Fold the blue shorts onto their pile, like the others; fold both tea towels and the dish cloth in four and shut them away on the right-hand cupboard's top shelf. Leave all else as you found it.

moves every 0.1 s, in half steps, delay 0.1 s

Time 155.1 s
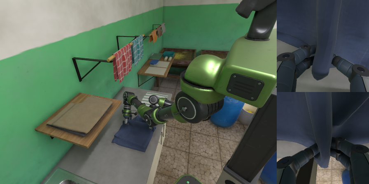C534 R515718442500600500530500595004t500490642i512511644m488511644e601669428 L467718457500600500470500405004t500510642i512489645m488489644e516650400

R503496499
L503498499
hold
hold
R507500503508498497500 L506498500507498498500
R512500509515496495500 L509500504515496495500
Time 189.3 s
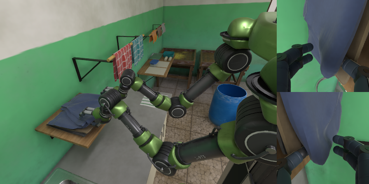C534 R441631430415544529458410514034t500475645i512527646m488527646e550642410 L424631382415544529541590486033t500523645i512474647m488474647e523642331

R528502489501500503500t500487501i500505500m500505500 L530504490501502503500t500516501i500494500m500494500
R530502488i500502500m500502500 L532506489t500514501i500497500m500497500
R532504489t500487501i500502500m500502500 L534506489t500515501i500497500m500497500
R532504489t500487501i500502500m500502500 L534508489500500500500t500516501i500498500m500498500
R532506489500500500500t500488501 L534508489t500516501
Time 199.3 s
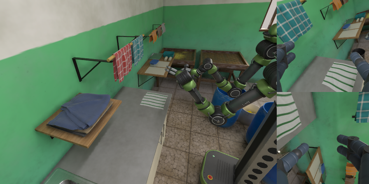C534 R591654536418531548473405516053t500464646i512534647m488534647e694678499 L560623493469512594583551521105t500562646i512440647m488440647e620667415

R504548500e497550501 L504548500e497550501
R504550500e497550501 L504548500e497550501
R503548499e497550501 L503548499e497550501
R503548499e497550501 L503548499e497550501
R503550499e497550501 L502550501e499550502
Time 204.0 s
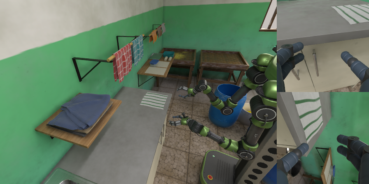C534 R591702536418531548473405516053t500464646i512534647m488534647e693728499 L564734476419533548554510584070t500544646i512456647m488457647e675733394

L489598485505468481500t500499500i500501500m500502500
L489598485505468481500t500496500i500503500m500503500
L490586486504472484500t500501500i500501500m500500501
L495554492502482490500t500501500
hold
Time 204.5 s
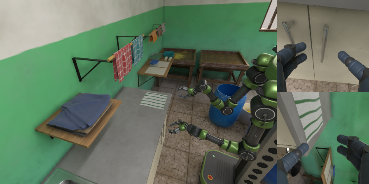C534 R591702536418531548473405516053t500464646i512534647m488534647e693728499 L561758471415545527531501595058t500537645i512461647m488462647e676733393

hold
L503498499
hold
L497502501t500499500i500501500m500501499
L484510509t500491499i500506500m500507499
L471520515t500495500i500505500m500505500
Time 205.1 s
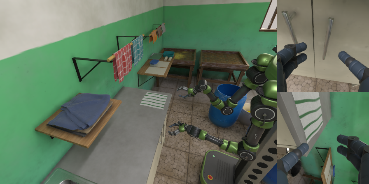C534 R591702536418531548473405516053t500464646i512534647m488534647e693728499 L560761471415547524527500596059t500538645i512462646m488463647e676733393

L465526519500502500500t500495500m500504500
L462526520t500486497i500512498m500512498
L463526518t500499500i500501500m500501500
L463526518500502500500t500490498i500508499m500508499
L463526518t500503502i500500501m500500501
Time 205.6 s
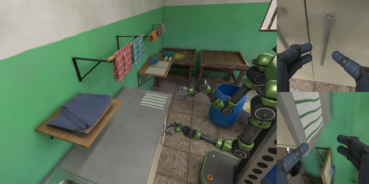C534 R591702536418531548473405516053t500464646i512534647m488534647e693728499 L552767475415547525528500596038t500527644i512471646m488472646e669733398

L468522518500502500500t500495500i500504500m500504500
L481512512500502500500t500504502i500499501m500499501
L492504505
L500500500
Lt500495500i500505500m500505500
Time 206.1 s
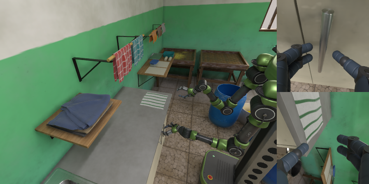C534 R591702536418531548473405516053t500464646i512534647m488534647e693728499 L547771478416547526530500596038t500528646i512473647m488473647e662733402

hold
hold
Lt500494500i500505500m500505500
Lt500494500i500505500m500505500
Lt500494500i500505500m500505500
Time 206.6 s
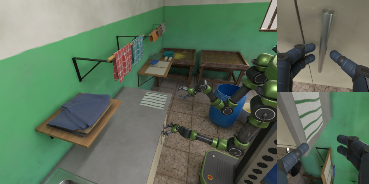C534 R591702536418531548473405516053t500464646i512534647m488534647e693728499 L547771478416547526530500596025t500521646i512479647m488479647e662733402

Lt500494500i500505500m500505500
Lt500494500i500505500m500505500
Lt500494500i500505500m500505500
Lt500494500i500505500m500505500
Lt500497500i500505500m500505500
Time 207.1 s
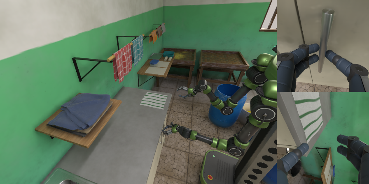C534 R591702536418531548473405516053t500464646i512534647m488534647e693728499 L547771478416547526530500596010t500512646i512486647m488486647e662733402

Lt500500499i500505500m500500499
Li500505500m500500499
Li500506500
Lt500486494i500508496m500511496
Lt500472485i500518490m500522490
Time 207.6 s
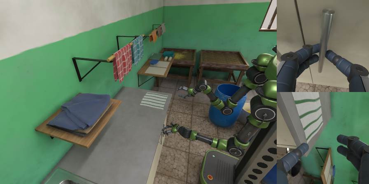C534 R591702536418531548473405516053t500464646i512534647m488534647e693728499 L547771478416547526530500596007t500513645i512491647m488486647e662733402

Lt500462473i500527482m500532483
hold
Lt500465475i500525485m500532483
Lt500470478
Lt500476482i500516491m500522487
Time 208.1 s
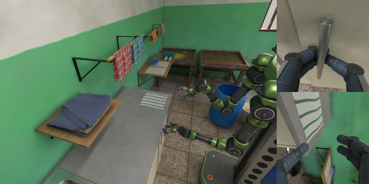C534 R591702536418531548473405516053t500464646i512534647m488534647e693728499 L546771479415547526530500596000t500499639i512503640m488496643e661733402

hold
Lt500511506i500493506m500494503
Lt500497499i500500501m500506498
L513498494t500483489i500511494m500517491
L521502495t500471477i500520486m500528482
L530502494
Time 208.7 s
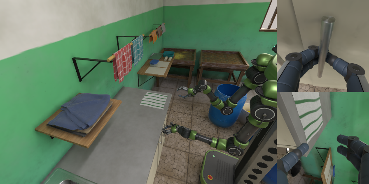C534 R591702536418531548473405516053t500464646i512534647m488534647e693728499 L546771478415546526529500596000t500503642i512503642m488494646e662733402

L542500490499500497500t500472479i500518488m500527483
L549500489t500474481m500526484
L556500489
L557500490501498498500
L561500491m500524485
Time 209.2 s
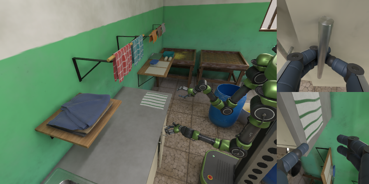C534 R591702536418531548473405516053t500464646i512534647m488534647e693728499 L553771477416547525529501596000t500500640i512505641m488497644e667733399

L566498491i500516490m500522486
L569498492
L572498495
L571498499
L570500501501500498500
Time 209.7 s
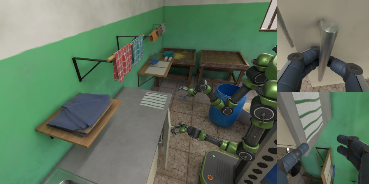C534 R591702536418531548473405516053t500464646i512534647m488534647e693728499 L567771476416548525528500596000t500497639i512507640m488501642e676733392

L572498502m500520487
L571498504501498498500
L573500506t500478483
L571500510t500478484m500519488
L573500511500500500500t500483488i500510494m500515491
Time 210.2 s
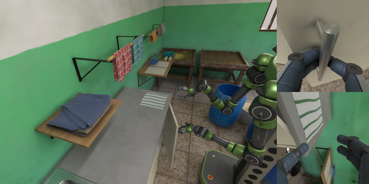C534 R591702536418531548473405516053t500464646i512534647m488534647e693728499 L582771477416549524527500596000t500497639i512507640m488501642e682731383

L572498514t500488492i500506497m500510495
L572500514499500497500t500493496i500502500m500506498
L565498516t500498499i500498502m500501500
L543498510t500503502i500494504m500497502
Lt500509504i500490505m500493503
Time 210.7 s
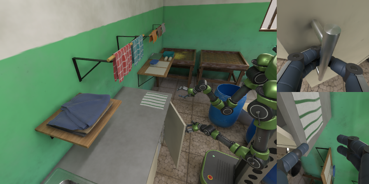C534 R591702536418531548473405516053t500464646i512534647m488534647e693728499 L597771480416550523527500596000t500498640i512506641m488500644e681730376

Li500490505
L504500501t500508503i500490505
Lt500498498i500498501m500503498
Lt500492495i500503498m500508495
Lt500488493i500506496m500511494
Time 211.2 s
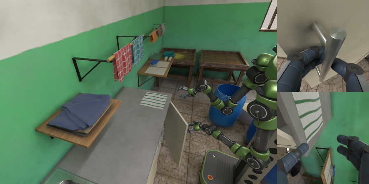C534 R591702536418531548473405516053t500464646i512534647m488534647e693728499 L599771480417550523527500596000t500500640i512504642m488498645e680730375

L506498500t500491494i500504497m500509495
L518498503t500500499i500496502m500501499
L529498502t500513504i500484505m500490502
L532496499t500519506i500478506m500484503
L525496497t500520506i500479506m500486503
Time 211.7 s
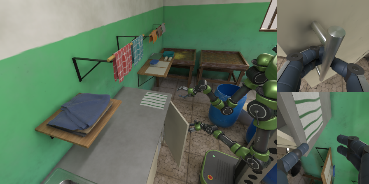C534 R591702536418531548473405516053t500464646i512534647m488534647e693728499 L602771481417550523527500596000t500500639i512504641m488497644e680730374

Lt500528506i500475506m500484502
Lt500521504i500476505m500491501
Lt500507501i500488502
Lt500498499i500496500
Lt500495499i500501500
